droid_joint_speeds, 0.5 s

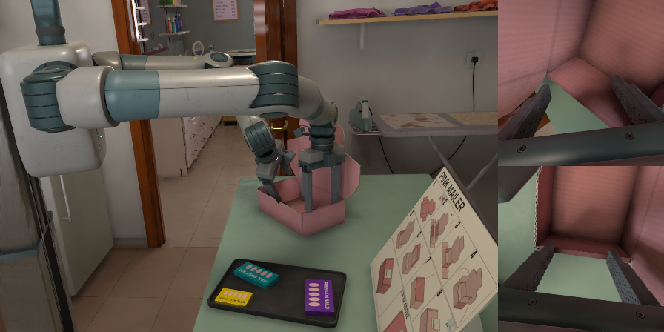R joints 91 19 -113 75 98 -68 -53, 698 -115 88, 0 1 -100, 96 28 0, 86. L joints 88 10 -118 94 59 -89 50, 655 100 69, 41 43 -80, -54 -59 -59, 99. Torso joints 795. Base. Camera 228 -1166 610, 23 92 -33, 96 -26 -6

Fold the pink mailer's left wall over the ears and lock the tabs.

[0.00, 0.00, 0.00, 0.00, 0.00, 0.00, 0.00, 0.33, 0.08, 0.06, -0.12, 0.20, -0.22, 0.22, -0.33, 0.23, 0.000, 0.000, 0.000, 0.000]
